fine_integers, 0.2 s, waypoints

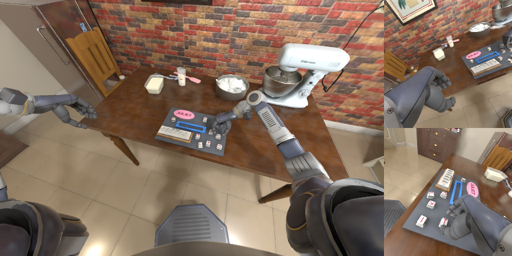R 495 -171 51, -30 13 -95, 40 91 0, 17, tips 15 25 124, 15 70 125, 6 43 74, -10 40 66, -22 39 59. L 428 344 262, -3 -26 -97, -97 26 -3, 30, tips 15 -24 124, 21 -69 125, 4 -69 125, -12 -70 122, -28 -72 109. Base. Camera 108 -4 602, 61 -4 -79, -6 -100 0
49488,-17150,5103,-5816,-27548,-941,1667,1480,2522,12420,1478,7031,12520,620,4348,7412,-999,3997,6565,-2158,3935,5940,42799,34434,26167,17911,-23360,2742,2981,1462,-2434,12430,2097,-6947,12544,411,-6883,12484,-1244,-7003,12164,-2765,-7195,10887,0,0,0

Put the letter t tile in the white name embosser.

49484,-17109,3948,-5812,-27553,-935,1128,1480,2922,12420,1478,6531,12520,613,4338,7449,-1001,3997,6566,-2125,3928,5868,42808,34436,26163,17913,-23357,2740,3020,1474,-2400,12436,2095,-6957,12493,413,-6901,12489,-1247,-7076,12162,-2740,-7216,10893,0,10,-2
